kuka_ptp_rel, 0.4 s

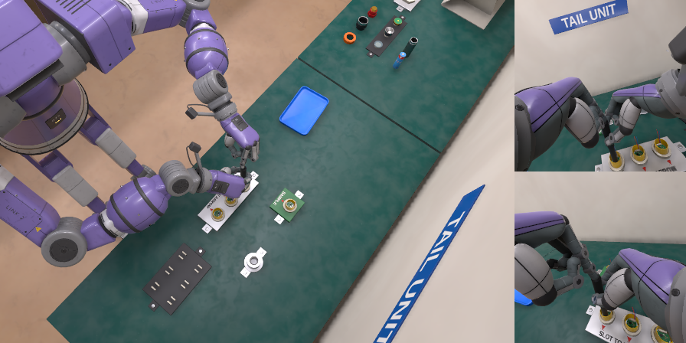R joints 73 6 -73 91 23 -51 90, 486 231 123, -8 68 -73, 99 13 1, 3, tips 15 33 124, 16 59 125, 6 44 68, -10 42 61. L joints 23 67 -13 131 28 -45 66, 480 233 171, 34 -34 -88, -94 -10 -33, 0, tips 21 -44 81, 17 -47 124, 6 -43 75, -10 -40 66. Torso joints 453. Base. Camera 730 -87 1128, -20 32 -93, 78 62 5

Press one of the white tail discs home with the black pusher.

R: PTP_REL {A1 0.02, A2 -0.20, A3 -0.03, A4 -0.57, A5 0.08, A6 0.34, A7 -0.17}
R: GRIP(0.0)
R: SET_thumb({thumb_x -0.3, thumb_y -5.8, thumb_z 2.5})
R: SET_index({index_x -0.9, index_y 5.0, index_z 2.0})
R: SET_middle({middle_x -0.3, middle_y 0.1, middle_z -1.6})
R: SET_ring({ring_x 0.0, ring_y 0.4, ring_z -2.8})
L: PTP_REL {A1 -0.25, A2 -0.46, A3 -1.28, A4 -1.19, A5 -1.55, A6 1.44, A7 0.35}
